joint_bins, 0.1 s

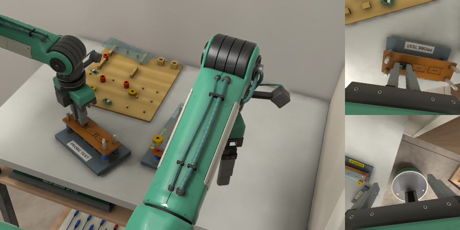R joints 49 5 -50 89 43 -115 58, 578 11 301, 0 0 -100, 0 -100 0, 110. L joints -23 45 -12 121 30 -82 67, 318 369 83, 6 4 -100, 60 -80 0, 15. Torso joints 857. Base. Camera 384 -530 917, 14 72 -68, 99 -15 5

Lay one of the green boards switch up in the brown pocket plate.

128 128 128 128 128 128 128 255 128 128 128 127 127 129 128 29 128 128 128 128
